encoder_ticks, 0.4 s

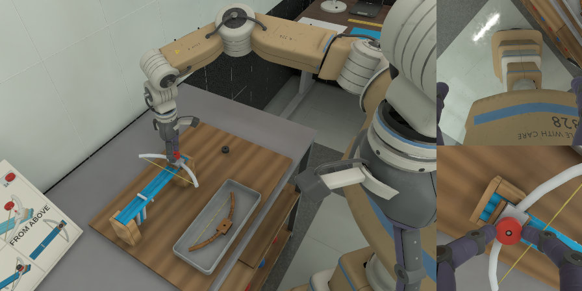R joints 103 46 -124 65 -71 18 38, 441 -483 154, 0 0 -100, 33 95 0, 24, tips 0 -21 145, 0 20 146. L joints 169 -2 -122 88 -54 79 -86, 276 68 516, 0 0 -100, 0 -100 0, 126, tips 0 75 146, 0 -74 147. Torso joints 565. Base. Camera 456 199 848, -15 -69 -71, -96 27 -5
3225,2577,635,2787,1241,2254,2480,24,0,-21,145,0,20,146,3970,2021,662,3051,1435,2950,1074,126,0,75,146,0,-74,147,565,0,0,2048

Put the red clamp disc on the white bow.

3202,2575,638,2780,1260,2248,2482,9,0,-13,143,0,8,142,3970,2021,662,3051,1435,2950,1074,126,0,75,146,0,-74,147,565,0,0,2048
